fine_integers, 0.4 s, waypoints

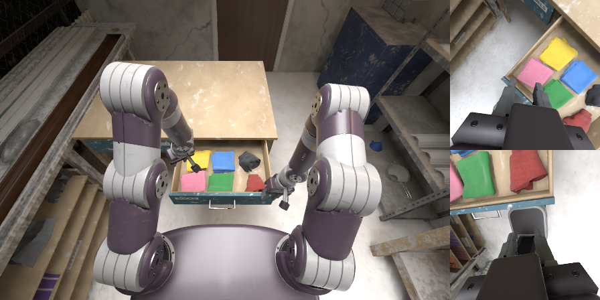R 315 -181 883, -1 24 -97, 1 -97 -24, 35. L 432 189 975, 21 27 -94, 55 -83 -11, 35. Base. Head 0 55. Camera 15 -1 1650, 57 0 -82, 0 -100 0
31497,-18090,88344,-28944,-224,116,3460,43166,18873,97491,-27968,-8075,-4207,3483,0,0,0,-9,9608

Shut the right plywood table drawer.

31480,-18134,88345,-28945,-220,129,3460,38143,10280,92602,-26918,-14794,-6293,3483,-5,-3,0,-32,9608
